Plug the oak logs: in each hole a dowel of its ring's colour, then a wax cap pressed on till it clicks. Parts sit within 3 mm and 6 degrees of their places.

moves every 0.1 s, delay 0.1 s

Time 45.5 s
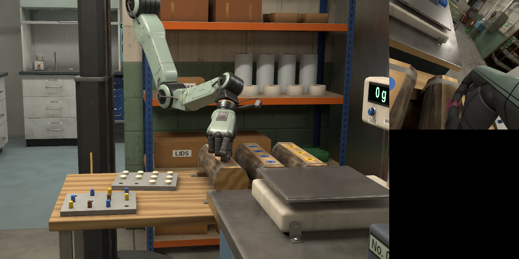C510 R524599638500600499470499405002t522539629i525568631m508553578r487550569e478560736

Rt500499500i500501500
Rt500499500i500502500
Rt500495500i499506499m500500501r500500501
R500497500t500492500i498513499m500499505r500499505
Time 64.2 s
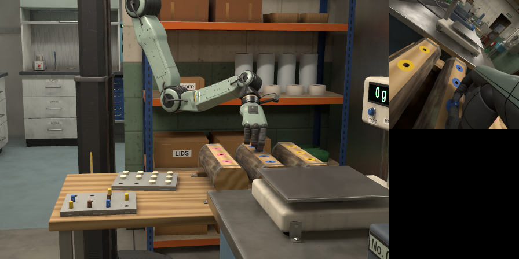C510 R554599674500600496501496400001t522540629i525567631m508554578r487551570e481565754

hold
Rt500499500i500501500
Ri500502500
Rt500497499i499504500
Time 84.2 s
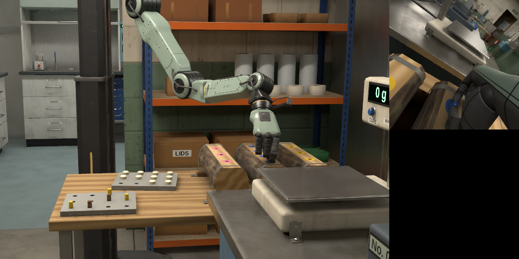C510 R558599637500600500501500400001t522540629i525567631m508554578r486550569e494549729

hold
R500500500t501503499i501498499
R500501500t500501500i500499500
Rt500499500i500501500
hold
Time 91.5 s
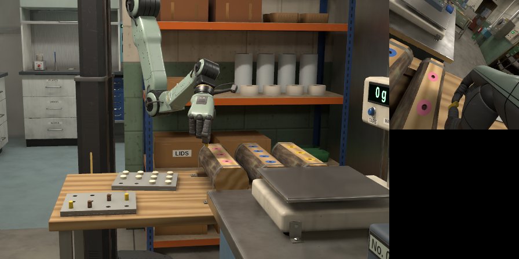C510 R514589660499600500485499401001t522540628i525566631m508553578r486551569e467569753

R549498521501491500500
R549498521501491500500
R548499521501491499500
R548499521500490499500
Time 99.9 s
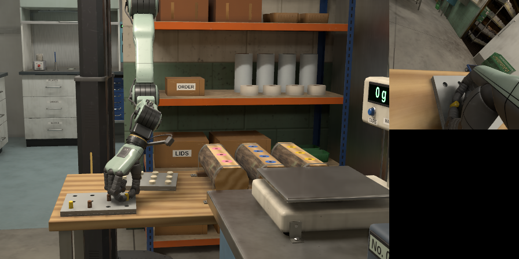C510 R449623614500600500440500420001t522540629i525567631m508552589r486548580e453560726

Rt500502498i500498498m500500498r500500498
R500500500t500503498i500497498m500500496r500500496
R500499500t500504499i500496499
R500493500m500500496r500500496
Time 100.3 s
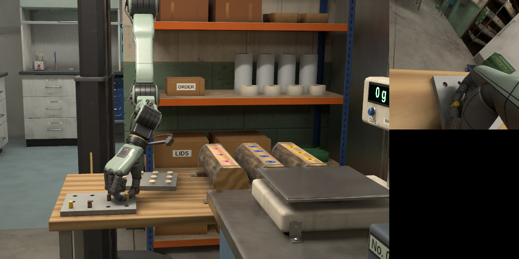C510 R449623614500600500440500420000t522540628i525567631m508552586r486548576e453560726

R501485500i501496498m500500496r500500497
R505474502t501504499m500500496r500500497
R511465504m500500496r500501497
R521462509500498500500
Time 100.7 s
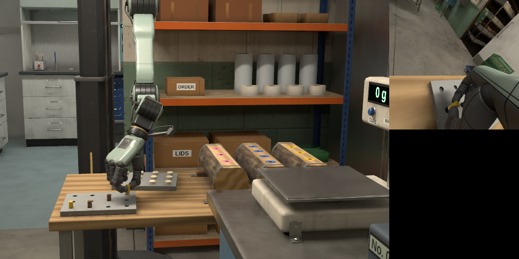C510 R451613615500600499440500420000t522540629i525567631m508552581r486549572e454561727

R531464513501495500500m500501497r500501498
R539471515501492500500
R543476516501491500500r500501498
R546481518501490500500
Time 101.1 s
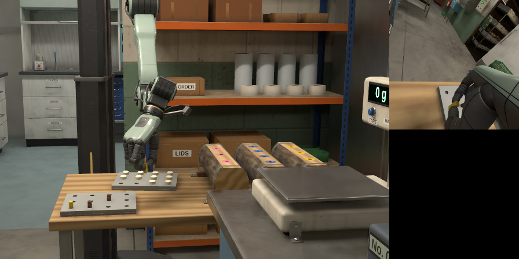C510 R467599621500600500448500414001t522540629i525567631m508553578r486550570e459562731

R547484519501490500500
R547487519501490500500
R548489519500490499500
R548491519500490499500
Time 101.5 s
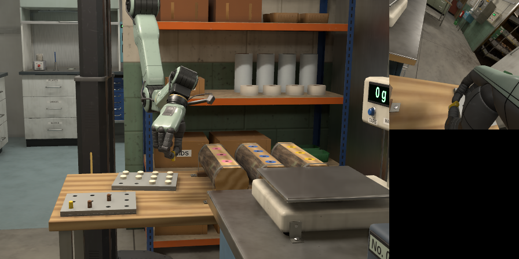C510 R488593629500600499462499408001t522540629i525567631m508553578r486550569e464563735

R548492519501490499500
R548493519501490500500
R548494519500490500500
R549495519500490499500
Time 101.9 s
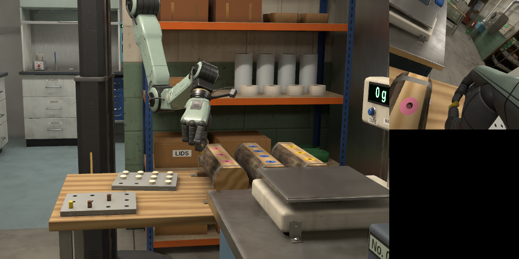C510 R509590638499600500476499403001t522540629i525567631m508553578r486550569e471563737

R548496519501490499500
R548497519501490499500
R548497519500491499500
R548497519500491500500
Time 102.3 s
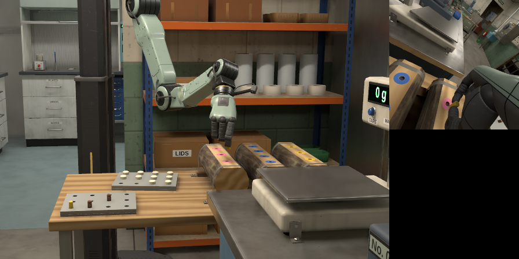C510 R531588646500600500491500400001t522540629i525567631m508553578r486550569e478561739

R548498519500490500500
R549498519500490499500
R548499519500490499500
R548499519500490499500
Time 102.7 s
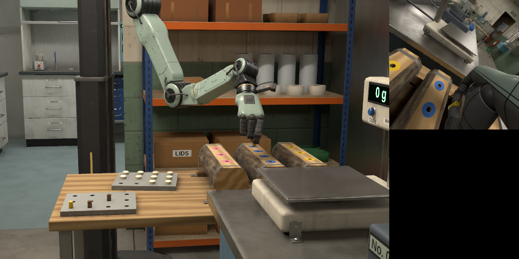C510 R553588654500600500506500400001t522540629i525567631m508553578r486550569e487558740

R548500520501490499500
R548499519500491499500
R548500519500492500500
R547504519500495500500
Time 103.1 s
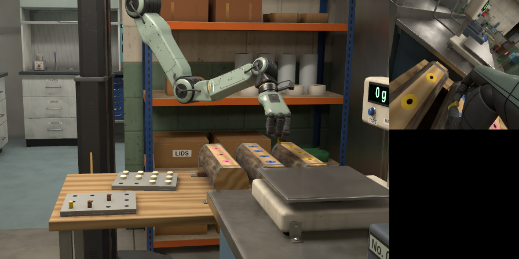C510 R574588663499600500520500402001t522540629i525567631m508553578r486550569e497553741

R542507517500498499500
R529512512
R516514506
R506510502
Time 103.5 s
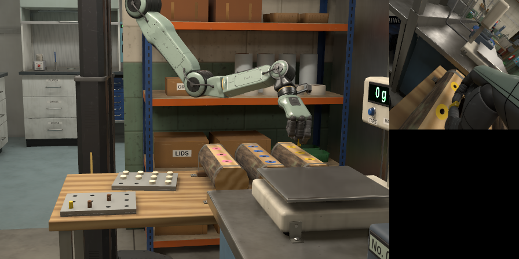C510 R588593668499600500522500402001t522540629i525567631m508553578r486550569e505548742

hold
R499500500
hold
R499501500
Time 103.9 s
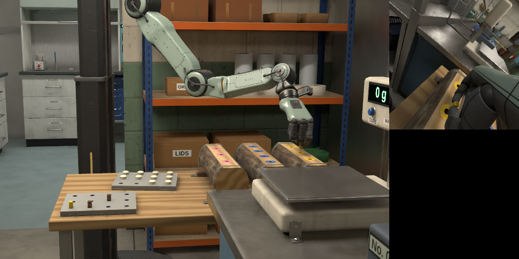C510 R589593668500600500522500402001t522540629i525567631m508553578r486550569e505548742

R499504501
R499507501
R500507501
R500505501
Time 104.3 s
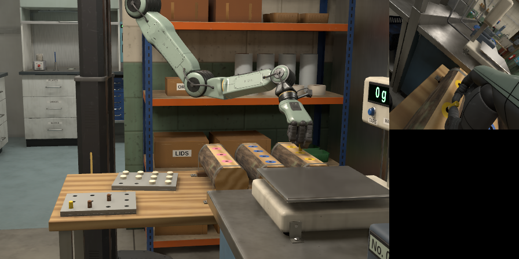C510 R588596669500600500522500402001t522540629i525567631m508553578r486550569e505549742

R500505501
R500506500
R500506500
R500506500
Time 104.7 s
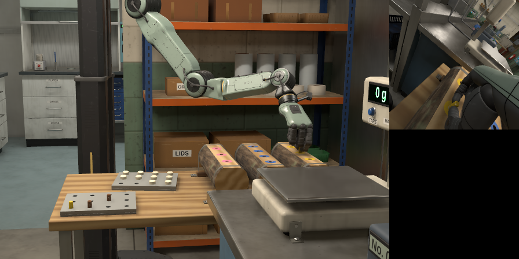C510 R588598669500600500522500402001t522540629i525567631m508553578r486550569e504549742

R499504500
hold
R500500500
hold
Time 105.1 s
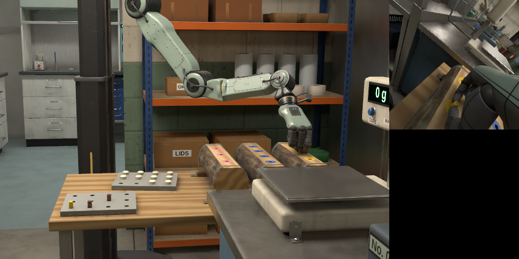C510 R588599669500600500522500402001t522540629i525567631m508553578r486550569e504549742

Rt500503499i500497499
R500500500t500501500i500499500
R500501500t500499500i500501500
hold
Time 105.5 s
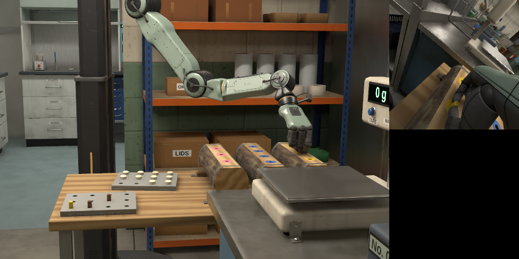C510 R588599669500600500522500402002t522539629i525567631m508553578r486550569e504549742

Rt500499500i500501500
Rt500499500i500502500
Rt500497500i499504500
R500499500t501493501i499510500m500499503r500499503
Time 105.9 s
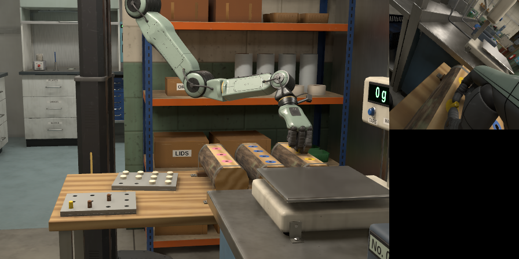C510 R588600669500600500522500402004t522537629i525569630m508553578r486550569e504549742

R500497500t500492500i498514500m500500507r500499506
R500489500t500496500m500500507r500499507
R497480498t500500499i500503500m500500507r500499506
R484475493t500502500i500499500m500500505r500499504
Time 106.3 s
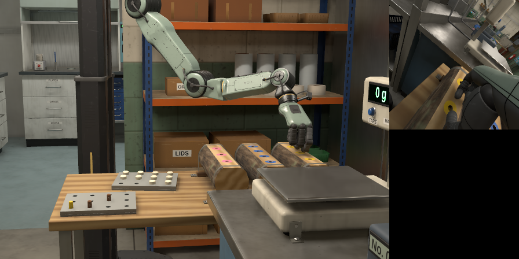C510 R588595669500600500522500402017t522531629i523582630m508553586r486549577e504549742

R469476488i500498500r500500503
R458484483500503500500r500500502
R453493480500505500500
R451499480501506501500m500500501
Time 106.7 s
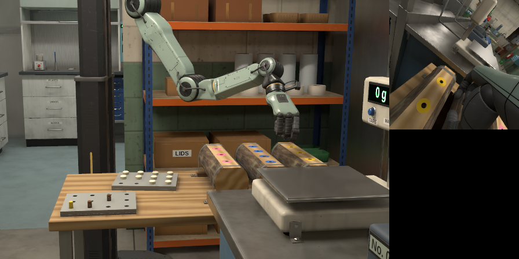C510 R571588662501600500518499402015t522533629i523580630m508553589r486548580e495554741

R451501480501507501500
R452501480500507500500
R451500480500507500500
R451500480500507501500
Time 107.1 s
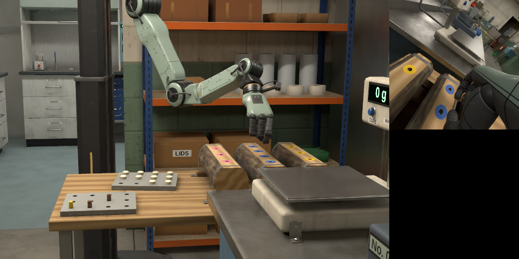C510 R549588653501600500507500400014t522533629i523580630m508553590r486548580e484559740

R452501479500506501500
R452501479500506501500
R452501480500507501500
R452501481500507501500
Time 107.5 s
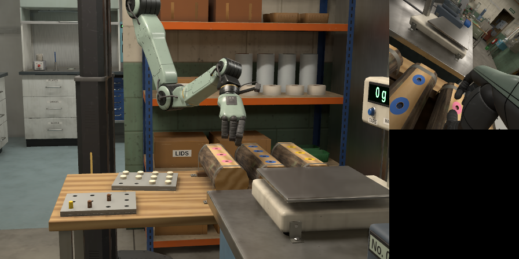C510 R528588644501600500498500400014t522533629i523580630m508553590r486548580e476562739

R451502481500507501500
R451501480499507500500
R452501479499507500500
R452502480500506501500
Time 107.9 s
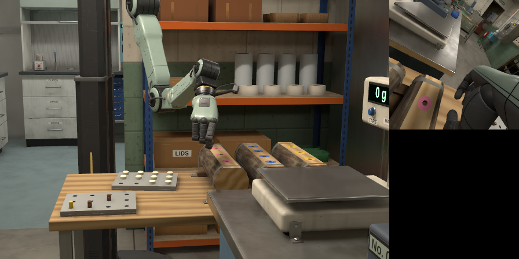C510 R506589635501600500487500401014t522533629i523580630m508553590r486548580e468563737

R452503480500506501500
R452503480500507501500
R452503480500507500500
R452504480499507500500
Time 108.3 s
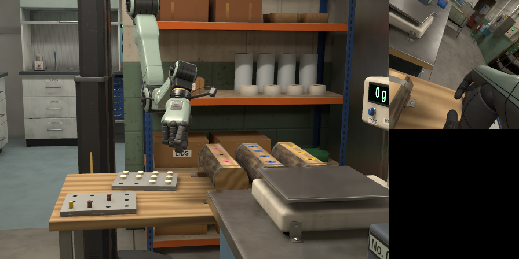C510 R484590626501600501477501403014t522533629i523580630m508553590r486548580e461563733

R452504480499507501500
R452504481500507501500
R452504480500507500500
R452506480499507500500
